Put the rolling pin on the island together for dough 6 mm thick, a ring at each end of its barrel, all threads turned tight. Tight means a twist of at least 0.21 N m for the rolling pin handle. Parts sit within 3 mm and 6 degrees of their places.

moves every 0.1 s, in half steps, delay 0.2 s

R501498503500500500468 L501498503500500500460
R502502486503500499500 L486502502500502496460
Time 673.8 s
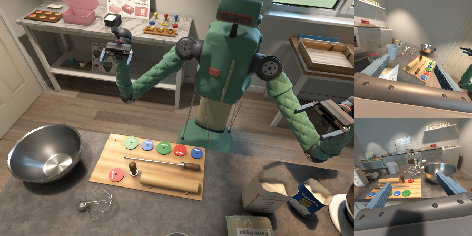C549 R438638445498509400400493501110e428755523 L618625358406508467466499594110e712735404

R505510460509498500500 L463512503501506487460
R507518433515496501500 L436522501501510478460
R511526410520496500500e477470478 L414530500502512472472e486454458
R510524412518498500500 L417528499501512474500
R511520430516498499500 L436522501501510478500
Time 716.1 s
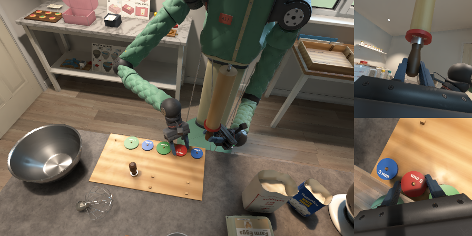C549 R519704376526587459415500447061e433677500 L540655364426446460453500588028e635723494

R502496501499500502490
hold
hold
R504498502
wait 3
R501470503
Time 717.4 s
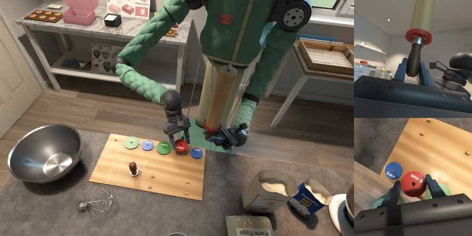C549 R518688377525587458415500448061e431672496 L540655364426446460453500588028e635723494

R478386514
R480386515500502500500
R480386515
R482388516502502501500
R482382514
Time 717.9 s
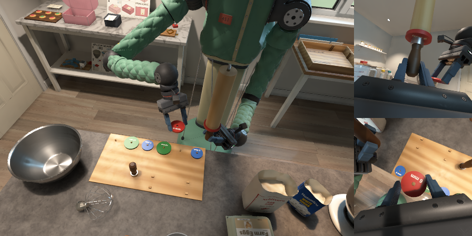C549 R512659380525587458414500449061e424660491 L540655364426446460453500588028e635723494

R485384513500502500500
R488384512
R492382512500502500500
R500382509
R509384504500502500500
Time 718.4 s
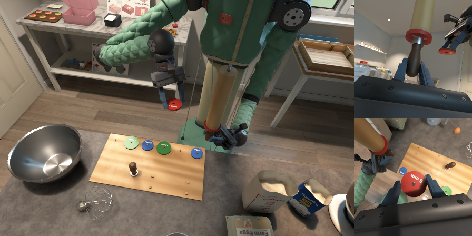C549 R507629383524587458413500451061e419646482 L540655364426446460453500588028e635723494

R518386500500502500500
R529386496e521444426
R544394492502502501500e532448418
R557398487e539438412
R570406482500502500500e524404425
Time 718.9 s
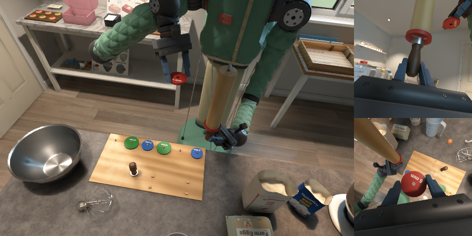C549 R512600383524587458412501452061e423631464 L540655364426446460453500588028e635723494

R576414478e506376445
R579416477498502499500e507366452
R576420478498504499500e520382452
R566434482e522408462
R548452487e511428481
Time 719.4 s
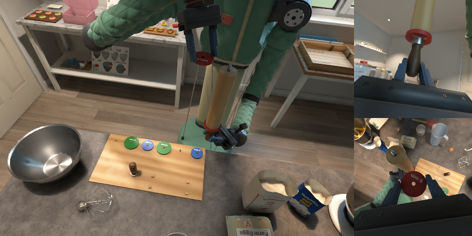C549 R531578377522588457411500454061e428600448 L540655364426446460453500588028e635723494

R528472493e506454492
hold
hold
hold
hold
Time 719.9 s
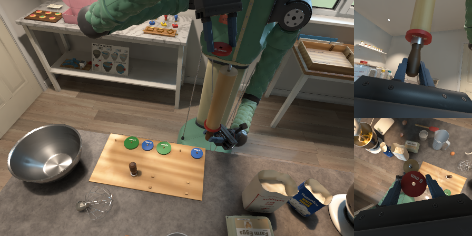C549 R537572375523587457411501454061e430589445 L540655364426446460453500588028e635723494

hold
hold
R505498503
hold
hold
hold
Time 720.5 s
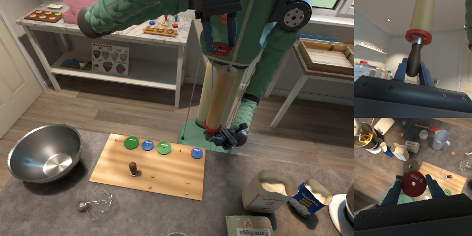C549 R537572375523587457411501454061e430589445 L540655364426446460453500588028e635723494

R516498481
R528500460
R534500452
R530500459
R522502473
R511504485
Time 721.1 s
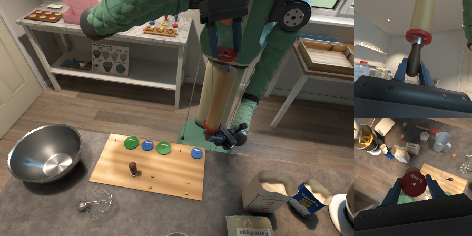C549 R542573367523588457411501454061e435589440 L540655364426446460453500588028e635723494

R506506496
R502508501
R501510503
R501512503
hold
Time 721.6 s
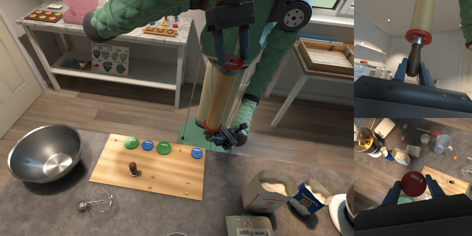C549 R544575363523587457411501454061e436590439 L540655364426446460453500588028e635723494

hold
hold
R505504503
R505510503
R503514504
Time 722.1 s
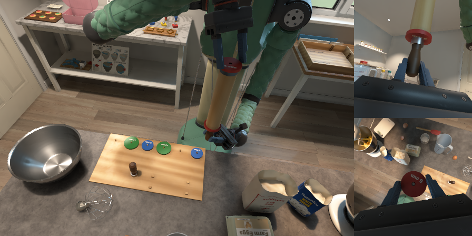C549 R544577363523587457411501454061e436591439 L540655364426446460453500588028e635723494

R501512503500500500521
hold
R504500502
hold
R502496505
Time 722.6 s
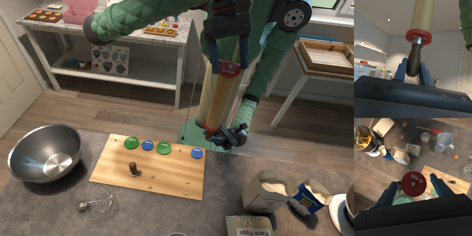C549 R544580363523587457411501454082e436593439 L540655364426446460453500588028e635723494

R493490525
R478484547499498502469
R458492557500492504500
R441512554504484506500
R435546525505476509500
R436576494507468512500
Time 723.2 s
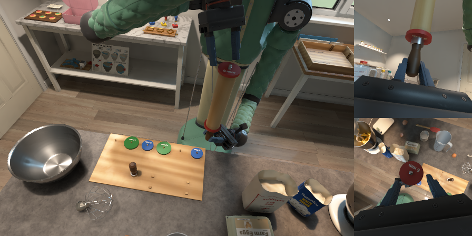C549 R537579372523588458413499451051e428593447 L540655364426446460453500588028e635723494

R441592475507464514500
R445592472507462514500
R444588474507462514500
R443586476505464513500
R440590476504464515500
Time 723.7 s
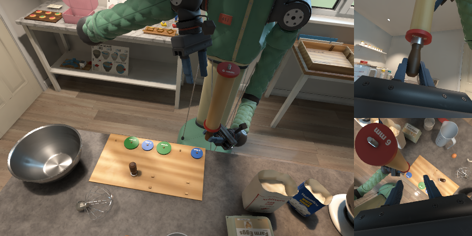C549 R520600369524592470432494427051e420605458 L540655364426446460453500588028e635723494

R440588476504464515500
R439590474507464514500
R440586472507464514500
R440590472507464514500
R441586475504464515500
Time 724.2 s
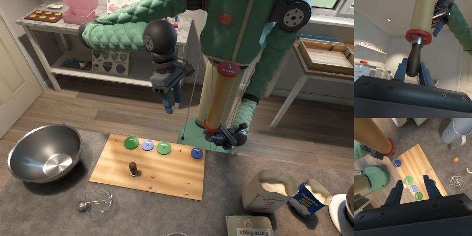C549 R504624362520596482461492409051e418613464 L540655364426446460453500588028e635723494

R439588474504464515500
R439586474505464513500
R439588474505462513500
R438588473504462515500
R439588474504464515500
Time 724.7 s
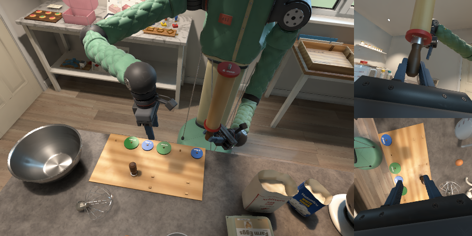C549 R487648355513599493494494400051e418618465 L540655364426446460453500588028e635723494

R439586474504466515500
R449584476505470513500
R460580481504474511500
R478568490501484507500
R492552498
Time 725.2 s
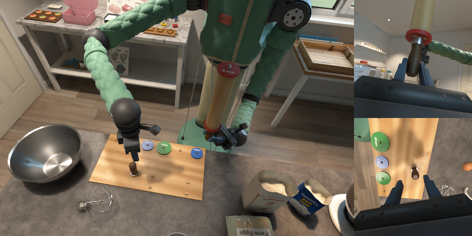C549 R472672348502600500525499403051e420622464 L540655364426446460453500588028e635723494

R499526502
R503508504
hold
hold
hold
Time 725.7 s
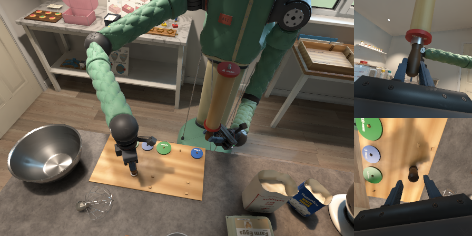C549 R469682347500600500530500404051e421624464 L540655364426446460453500588028e635723494

hold
R502496501
R502494501
R502494501
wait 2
R504520502
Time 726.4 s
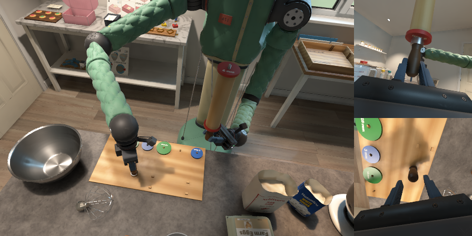C549 R469682347500600500529500404051e421624464 L540655364426446460453500588028e635723494

R504542502
R504554502
R503546499500500500500
R502536501
R504520502
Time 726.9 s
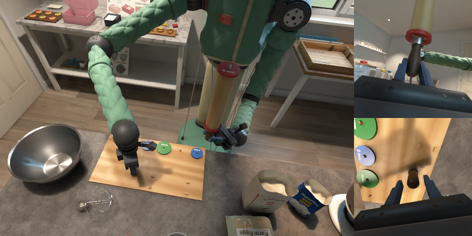C549 R469692347500600500529500404051e422628464 L540655364426446460453500588028e635723494

hold
hold
R502496501500500500460
R502496501500500500460
R502496501500500500460
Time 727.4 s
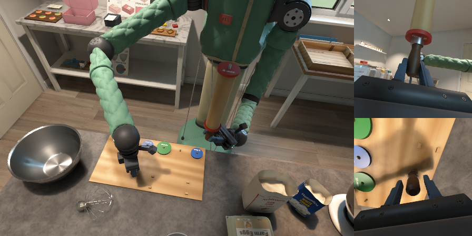C549 R469695347500600500529500404047e423630464 L540655364426446460453500588028e635723494

R504496502500500500471
hold
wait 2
R502470501
R504440502500498500500
R515410505500490500500
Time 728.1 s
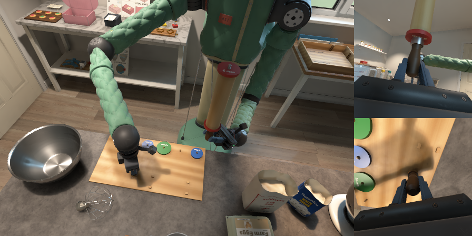C549 R469695347500600500529500404028e422629464 L540655364426446460453500588028e635723494

R530396507500480500500
R540388508500472500500
R544392510500468500500
R547394509500466500500
R547394509502464501500
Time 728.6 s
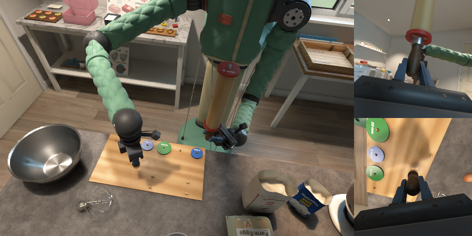C549 R475671348500600500544500410028e420618462 L540655364426446460453500588028e635723494

R547392509502464501500
R549392509500466500500
R546392510500466500500
R548392511500466500500
R548392511500466500500e517430468
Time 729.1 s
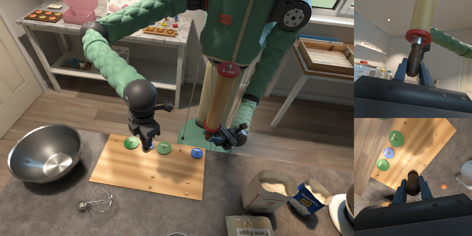C549 R486644350500600500570500428028e422606456 L540655364426446460453500588028e635723494

R549392509500466500500e513400473 Le490494493
R547390509500466500500e516394475 Le491498491
R546394510503466499500e520420476
R546392510503466499500e523412480
R549392509500466500500e527410480
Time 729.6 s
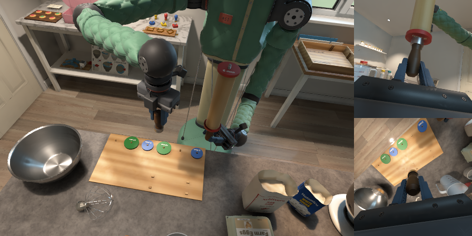C549 R498617352500600500588500453028e425583451 L540655364426446460453500588028e634722495

R549390509500466500500e530404483
R549392509500466500500e531412486
R548392511500466500500e537404487
R548394511500464500500e541420484
R550394510500464500500e544418487
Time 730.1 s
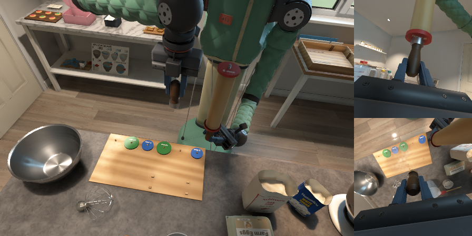C549 R510589354500600500598500483028e431558448 L540655364426446460453500588028e635723494

R555400510500464500500e546424486
R565410513500464500500e549440481
R578424517500462500500e552464469
R593450519500462500500e554482461
R599478520500464500500e553494457
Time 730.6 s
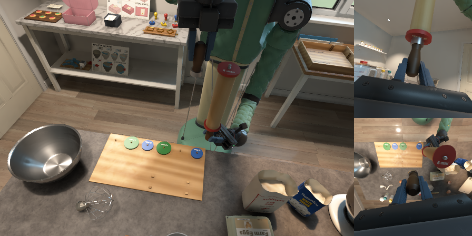C549 R524565357500600501599500516028e442539446 L540655364426446460453500588028e635723494

R586496518500470500500e546500462
R567498514500478500500
R535498510
R513498506501496498500
hold
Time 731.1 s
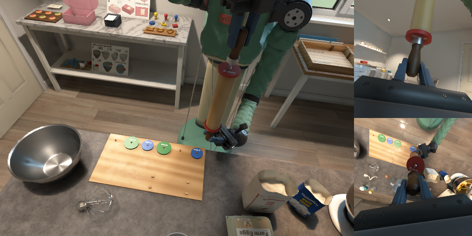C549 R544561360499600501591500541028e452537439 L541655364426446460453500588028e635723494

hold
hold
hold
R502496505
hold
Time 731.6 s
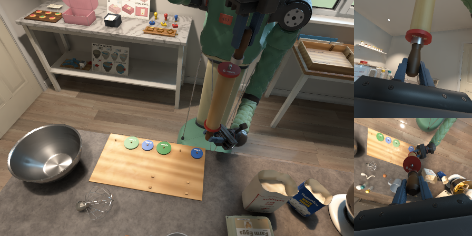C549 R544561360500600501591499542028e451537439 L540655364426446460453500588028e635723494

hold
hold
R499506513
R494516522
R493516523
R496512518
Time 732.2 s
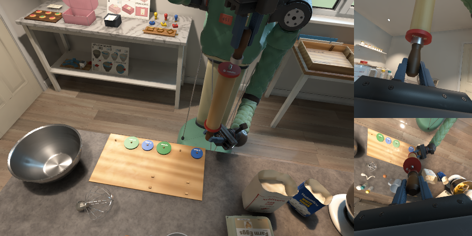C549 R544563362500600501591500542028e449538440 L540655364426446460453500588028e635723494

R499510513
R499510506
R501508503
R504508502
R504510502
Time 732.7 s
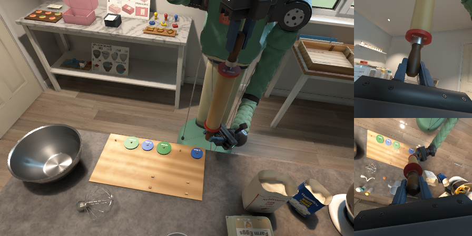C549 R543566365500600501591499542028e447540441 L540655364426446460453500588028e635723494

R503508504499500502500
R501504503
R503500504
hold
hold
R501498503500546500500
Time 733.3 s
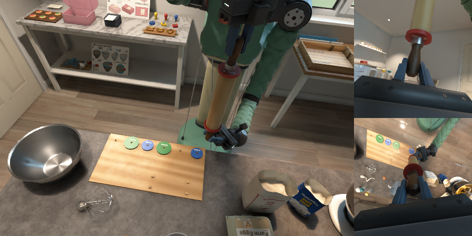C549 R543568365500600501591500542028e447541440 L540655364426446460453500588028e635723494

R501498503499590502500e505476509
R503498504499612502500
R503496504499612502500e508466511
R503496504499612502500
R501498503499612502500e510466511
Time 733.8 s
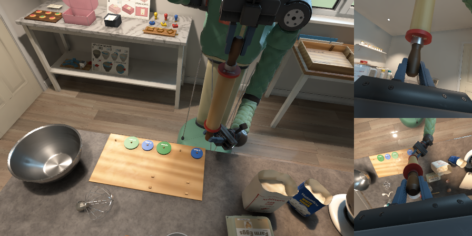C549 R543568365500600501596501471028e448534443 L540655364425447460453500588028e635723494

R501498503499612502500
R501496503499612502500e513466510
R501498503499614502500
R503498504499614502500e518460513
R503498504499612502500
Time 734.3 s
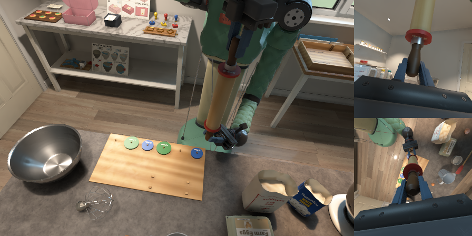C549 R543568364500600501525501403028e450523448 L540655364425447460453500588028e635723494

R503496504499614502500e523460513
R501496503499614502500
R501498503499614502500e525460514
R501498503500612500500
R501498503500612500500e531456514
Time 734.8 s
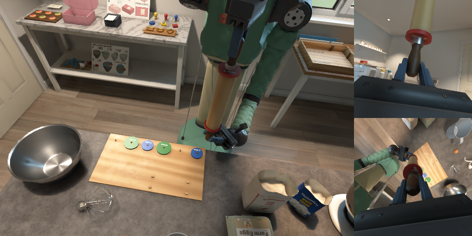C549 R543568364500600501430500429028e454511454 L540655364425447460453500588028e635723494

R501498503501612503500
R502496505501612503500
R502498505499612502500e540458514
R503498504499612502500
R503498504502612501500e551456513
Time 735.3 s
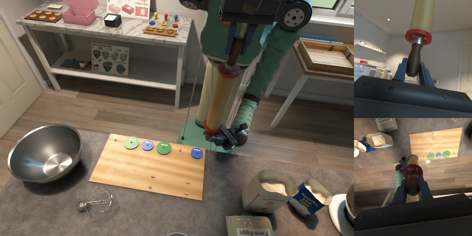C549 R543568365500600500403500522028e463497461 L540655364425447460453500588028e635723494

R501498503502612501500
R501498503499614502500
R501498503499614502500e562458514
R500498504501614503500
R500496504501614503500
